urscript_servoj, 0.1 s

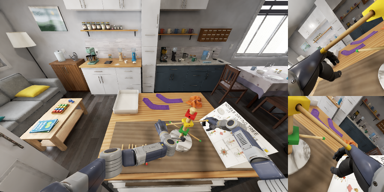R joints 66 55 -71 50 76 -44 -38, 579 -494 1046, 9 1 -100, 99 12 9, 26, tips 15 26 125, 24 67 125, 7 67 125, -10 40 66, -21 39 60. L joints -25 45 -66 48 -31 -72 100, 574 -131 1058, 53 6 -85, -84 -10 -53, 26, tips 15 -27 125, 24 -67 125, 6 -67 125, -10 -40 66, -21 -39 59. Torso joints 836. Base. Head 0 37. Camera 121 -3 1711, 79 0 -61, 0 -100 0
servoj([1.1562, 0.9650, -1.2404, 0.8728, 1.3338, -0.7709, -0.6594]) # right
rq_move(187) # right
set_thumb([0.015, 0.026, 0.125]) # right
set_index([0.024, 0.067, 0.125]) # right
set_middle([0.007, 0.067, 0.125]) # right
set_ring([-0.010, 0.040, 0.066]) # right
set_little([-0.021, 0.039, 0.060]) # right
servoj([-0.4296, 0.7811, -1.1492, 0.8421, -0.5387, -1.2574, 1.7409]) # left
rq_move(187) # left
set_thumb([0.015, -0.027, 0.125]) # left
set_index([0.024, -0.067, 0.125]) # left
set_middle([0.006, -0.067, 0.125]) # left
set_ring([-0.010, -0.040, 0.066]) # left
set_little([-0.021, -0.039, 0.059]) # left
set_torso([0.836])
set_base([0.000, 0.000, 0.0000])
set_head([0.0007, 0.6500])

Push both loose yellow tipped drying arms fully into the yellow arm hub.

servoj([1.1659, 0.9553, -1.2518, 0.9048, 1.3077, -0.7680, -0.6252]) # right
set_little([-0.021, 0.039, 0.059]) # right
servoj([-0.4585, 0.7958, -1.1386, 0.8064, -0.5309, -1.2497, 1.7507]) # left
rq_move(186) # left
set_base([0.000, 0.000, 0.0002])
